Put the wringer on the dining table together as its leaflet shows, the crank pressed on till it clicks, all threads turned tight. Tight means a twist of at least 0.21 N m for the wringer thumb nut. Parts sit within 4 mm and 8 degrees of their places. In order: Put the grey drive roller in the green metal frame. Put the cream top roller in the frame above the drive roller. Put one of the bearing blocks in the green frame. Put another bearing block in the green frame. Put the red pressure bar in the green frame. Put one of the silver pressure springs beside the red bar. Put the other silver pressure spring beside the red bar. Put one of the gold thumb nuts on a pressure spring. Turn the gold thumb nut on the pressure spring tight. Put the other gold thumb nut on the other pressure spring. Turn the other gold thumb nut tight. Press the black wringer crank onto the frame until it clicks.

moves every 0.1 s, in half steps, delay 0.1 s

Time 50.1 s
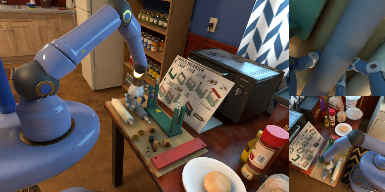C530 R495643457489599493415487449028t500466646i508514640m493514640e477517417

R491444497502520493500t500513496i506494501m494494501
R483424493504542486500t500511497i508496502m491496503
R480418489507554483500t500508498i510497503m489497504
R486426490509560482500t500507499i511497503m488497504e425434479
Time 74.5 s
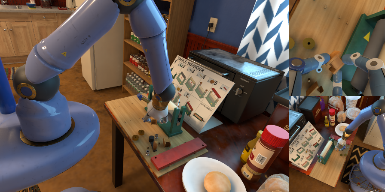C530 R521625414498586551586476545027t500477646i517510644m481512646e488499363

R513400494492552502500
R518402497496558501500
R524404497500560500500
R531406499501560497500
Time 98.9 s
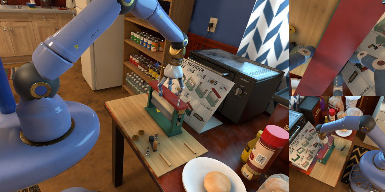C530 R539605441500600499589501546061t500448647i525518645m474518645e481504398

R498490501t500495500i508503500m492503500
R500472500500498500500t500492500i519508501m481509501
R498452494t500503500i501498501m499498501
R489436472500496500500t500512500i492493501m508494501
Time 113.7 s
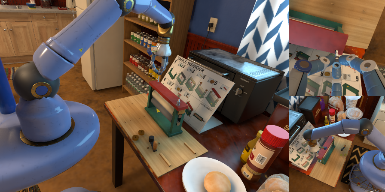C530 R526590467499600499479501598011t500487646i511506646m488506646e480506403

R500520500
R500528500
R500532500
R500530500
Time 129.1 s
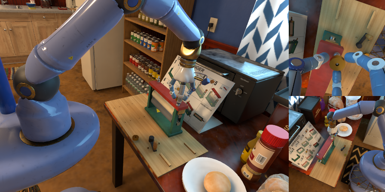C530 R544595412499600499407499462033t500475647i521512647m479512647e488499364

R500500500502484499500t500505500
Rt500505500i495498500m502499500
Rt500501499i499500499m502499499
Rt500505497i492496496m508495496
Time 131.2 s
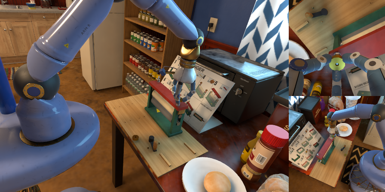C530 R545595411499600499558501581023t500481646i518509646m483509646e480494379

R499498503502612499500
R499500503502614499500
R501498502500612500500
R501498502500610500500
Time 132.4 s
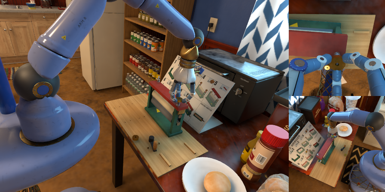C530 R544595411499600500492500400023t500481646i518509646m483510646e473496395

R502498499500612500500
R500498500500610500500
R500500500500606500500t500509496i487494494m512493494
R502500499498568501500t500503499i495498498m504498498
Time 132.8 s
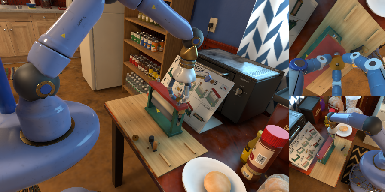C530 R544595411500600500425500434023t500481646i518509646m483510646e471498401

R499498498498520501500t500499500i500501500m499500500
R499500498500460500500i501500500m499500500
R499500498500410500500t500498500i501501500m499501500
R500500500500388500500t500498500i502501500m499502500
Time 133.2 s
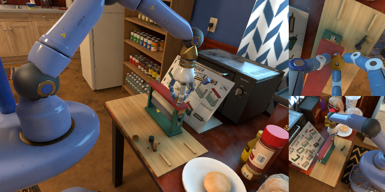C530 R544595411499600499410499456027t500479646i519511647m481510647e471498403

R500498500500386500500t500498500i502501500m498502500
R500498500500388500500
R500500500500388500500
R500500500500388500500t500499500
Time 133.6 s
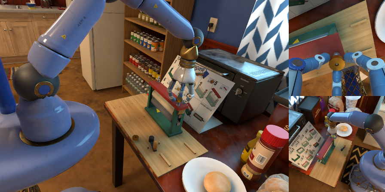C530 R544595411499600499475499403031t500477646i521512647m480512647e473496397

R500500500500386500500t500499500m499500500
R500500500500388500500t500499500
R500498500500388500500t500499500
R500498500501388502500
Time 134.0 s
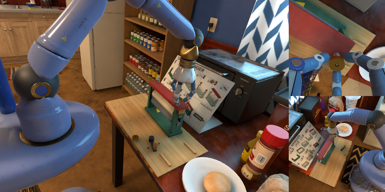C530 R545595411500600499558499419033t500476646i521512647m479512647e475495391

R500500500501386502500
R500500500500388500500
R499500498500388500500
R500500500500386500500
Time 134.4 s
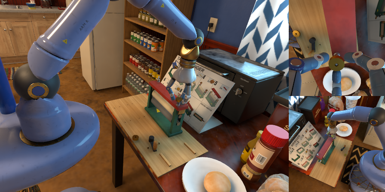C530 R545595411499600499600501492033t500475646i521512647m478512647e477494386

R500500500500388500500
R500498500500388500500
R500498500500388500500
R500500500500388500500e516504470
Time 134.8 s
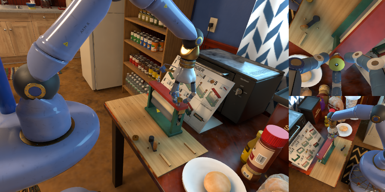C530 R544595411500600499577501564033t500475646i521512647m478512647e479494380

R500500500500388500500
R500500500500388500500
R498500501498388501500
R500500500498388501500
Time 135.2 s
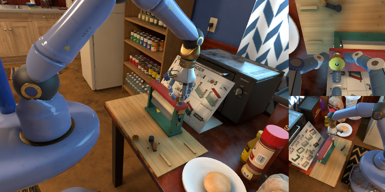C530 R544595412500600500490500599033t500475646i521512647m478512647e482495374

R500500500500386500500
R500500500500386500500
R500500500500386500500
R500498500500386500500
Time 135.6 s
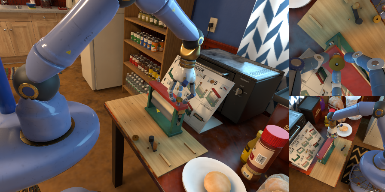C530 R544595412499600499417500556033t500475646i521512647m478512647e485497369

R499500498500388500500
R500500500500388500500
R500500500500396500500t500502500i497499500m503499500
R500500500500440500500t500505500i495497500m505498500
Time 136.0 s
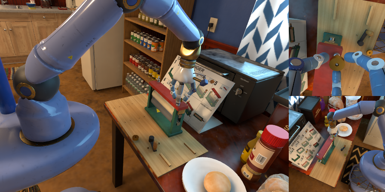C530 R545595411500600499401499483033t500475646i521512647m478512647e488499363

R500500500500486500500
Rt500505500i495497500m505497500
Rt500505500i500500499m500500499
R500500500t500503499i494497497m506497497
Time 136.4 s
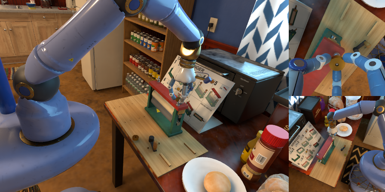C530 R545595412499600499414499449027t500480647i518511648m481511648e489500362

Rt500507497i488493494m512493494
R498500501500508500500t500511494i482489491m518489491
R500500500500548500500t500512494i482489491m518489491
R500500500500590500500i482491491m516490491
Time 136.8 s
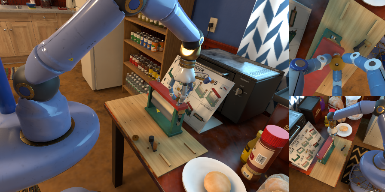C530 R544595412499600500410499456023t500481646i517509647m483511646e489500362

R500498500500608500500
R500498500500614500500m515489491
R500498500500614500500
R500500500500612500500
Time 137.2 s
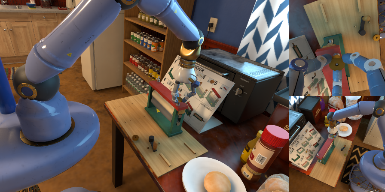C530 R544595412499600500407500537023t500481646i517510647m483510646e486497367

R500498500500610500500
R500498500500610500500
R500500500500610500500
R500498500500612500500
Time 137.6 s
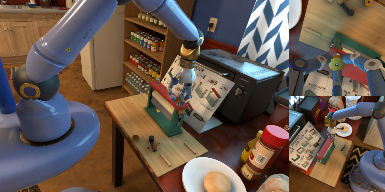C530 R544595412499600500467500594023t500481646i517510647m483510646e483495372

R500498500500614500500
R500500500500610500500
R500500500500610500500
R500498500500612500500
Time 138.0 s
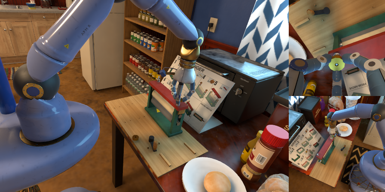C530 R544595411499600500550501587023t500481646i517510647m483510646e481495378

R500498500500614500500
R500500500500612500500
R500500500500612500500
R500498500500610500500
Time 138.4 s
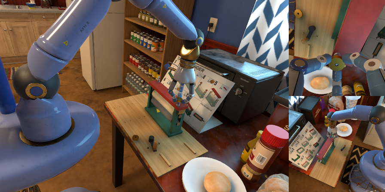C530 R545595411499600499598501518023t500480646i517510647m483510646e479494383

R500498500500612500500
R500500500500612500500
R498500501500610500500t500513494i484491492m515490492
R498498501499610498500
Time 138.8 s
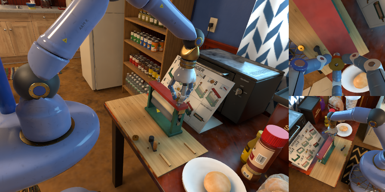C530 R545595411499600500578501437023t500481646i516510646m483510646e477495388

R500498500500612500500
R500500500500610500500
R500500500500612500500
R500500500500612500500
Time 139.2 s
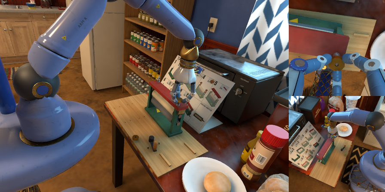C530 R545595411499600500514500401023t500481646i517510647m483510647e474496394

R500500500500612500500
R500500500500612500500
R500500500498612501500
R500500500498606501500t500510496i488492494m512492494
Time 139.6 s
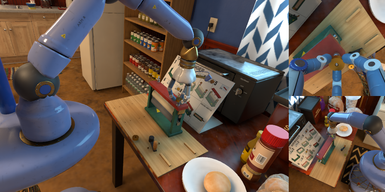C530 R545595411499600500434500425023t500481646i517510647m483510647e472497399

R501500502500568500500t500503498i496497498m504497498
R500500500500520500500t500499500i500501500m499500500
R500500500500458500500t500499500i500501500m498500500
R500500500500410500500t500498500i501501500m498501500
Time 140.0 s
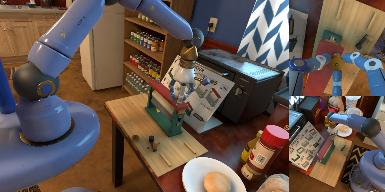C530 R544595411499600499407499462026t500479646i518511647m482511647e471499403

R500500500500390500500t500498500i502500500m498501500
R500498500500386500500t500497500i503500500m497502500
R500498500500386500500
R500500500500388500500i502501500
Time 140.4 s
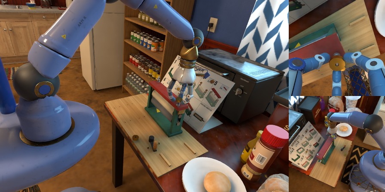C530 R544595411499600499466499406031t500476647i520511647m479512647e473497398

R500500500500388500500i501501499
R499500498500388500500
R500500500500386500500
R500498500501386502500
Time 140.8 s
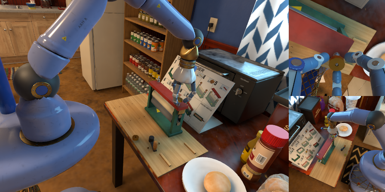C530 R544596411500600499540499408034t500475647i521512647m478513647e475495392

R500498500501388502500
R500500500500388500500
R500500500500388500500
R500500500500386500500
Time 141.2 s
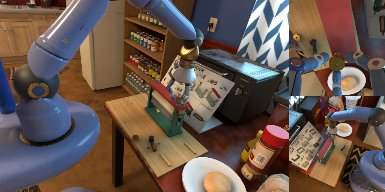C530 R544595411499600499596500471034t500475647i522512646m478513647e477494387

R500500500501386502500
R500498500501388502500
R500500500500390500500
R500500500500386500500
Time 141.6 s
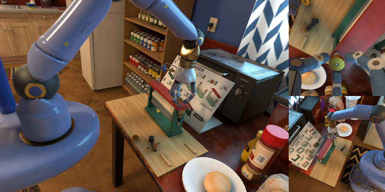C530 R545595411499600499583501555034t500475647i522512646m478513647e479494381

R500500500500388500500
R500500500500386500500
R500500500500386500500
R500500500500390500500
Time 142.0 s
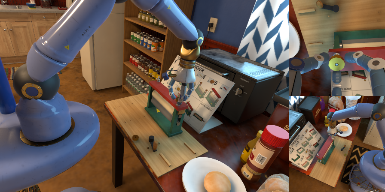C530 R544595411499600499500501600034t500475647i522512646m478513647e482495376

R500498500500388500500
R499498498500386500500e515508468
R499500498500388500500
R500500500500386500500
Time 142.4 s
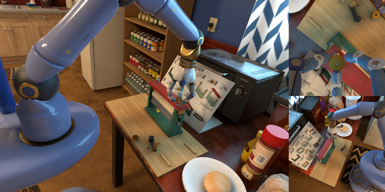C530 R544595411499600500424500565034t500475647i522512646m478513647e484496370

R501500502500386500500
R500500500500386500500
R499500498500388500500
R499500498500396500500t500503500i498499500m503498500
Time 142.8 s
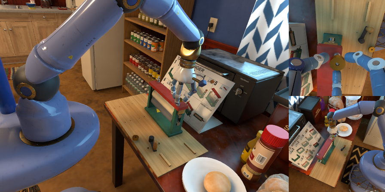C530 R545595412499600500402499482034t500475647i522512646m478513647e488499364

R500500500500442500500t500505500i496498500m505497500
R500500500500486500500t500505500
Rt500505500i496498500m505497500
Rt500501500i499499500m502499499
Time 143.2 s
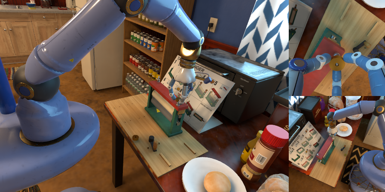C530 R545595412499600499414499448027t500479647i519511647m482511647e489500361

Rt500506497i493496497m508495496
Rt500510495i487492493m514492492
R500500500500508500500t500516492i481489489m520489488
R500500500500548500500t500520490i476486485m525486484
R500498500500592500500t500520489i475487484m525485483
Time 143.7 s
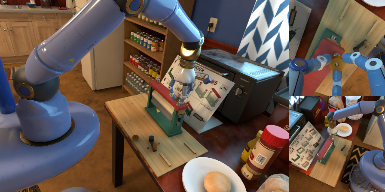C530 R545595412499600500413499451024t500481646i518510646m483510646e489500362

R500498500500608500500
R498498501500612500500m524484484
R498498501500612500500t500519490i474489485
R498498501500610500500m524483484
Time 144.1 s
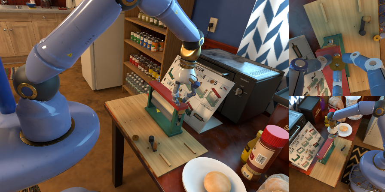C530 R545596411499600500407499536022t500482646i518508645m484511646e486498367

R500498500500610500500
R501498502500610500500
R501498502500612500500
R501498502500614500500
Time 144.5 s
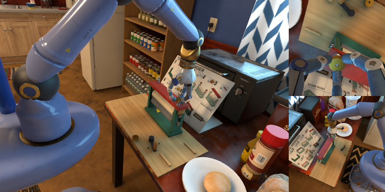C530 R544596411499600500466500594022t500482646i517509645m483510646e484496372

R501498502500612500500
R501498502500612500500
R501498502500612500500
R503498501500610500500
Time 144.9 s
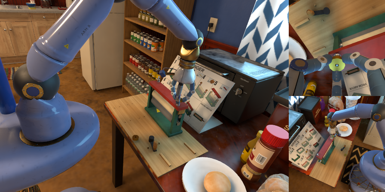C530 R544596411499600500541501591022t500482646i517509645m483510646e481495378

R502498499500612500500i475490485m525484483
R502498499500612500500
R502498499500612500500
R502498499500612500500
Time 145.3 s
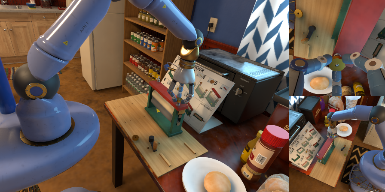C530 R544596412499600499598501519022t500482646i517509645m483509646e479494383

R502498499500612500500
R502498499500612500500
R499498498500614500500
R499498498499612498500
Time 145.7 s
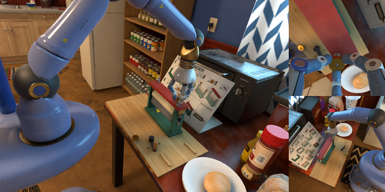C530 R545596412499600500578501437022t500482646i516510645m483509646e477495388

R499498498499612498500
R499498498500612500500
R499498498500610500500
R499498498500612500500
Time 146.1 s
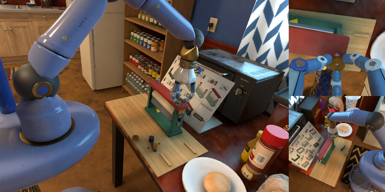C530 R545596411499600499513500401022t500482646i517510645m483509646e474496394

R499498498500612500500
R497498499500610500500
R498498501500612500500
R498498501500606500500t500515493i481492490m520488489
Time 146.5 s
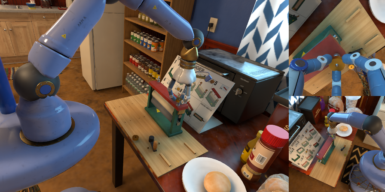C530 R545596411499600500426499433022t500482646i517510645m483509646e472497399

R498498501500568500500t500505498i493497497m507496497
R498498501498520501500t500499500i500501500m499500500
R500500500498462501500t500499500i501501500m499500500
R500500500500414500500t500499500m498500500
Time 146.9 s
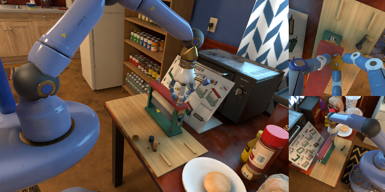C530 R545596411499600499407499463026t500480646i518510646m482510647e471499403

R500500500500396500500t500498500i501501500m498501500
R498498501500394500500t500498499i502501499m498502499
R500498500500392500500
R500500500500390500500
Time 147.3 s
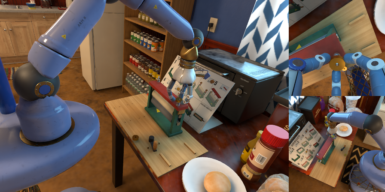C530 R545596411499600499451499413030t500478646i519512646m479511647e473497398

R500500500500394500500t500499500
R500500500500394500500t500499501i501500501m500501501
R500500500500392500500t500499501
R499498498500394500500t500499501
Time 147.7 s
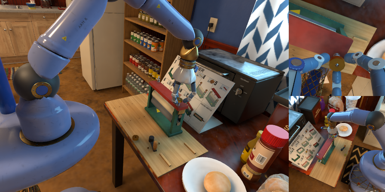C530 R545596411500600499543499409033t500476646i521512646m478512646e475495393

R499498498501394502500t500499500
R500498500501392502500
R500500500500392500500i501500501
R500500500500402500500t500503500i499499501m503498500
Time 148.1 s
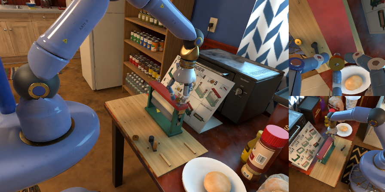C530 R545596411499600499592500461033t500475646i521512646m479513647e477495387

R500500500500442500500t500504500i496498500m505497500
R500500500500486500500t500504500
Rt500505500i495497500m505497500
Rt500499500i496498500m500500499
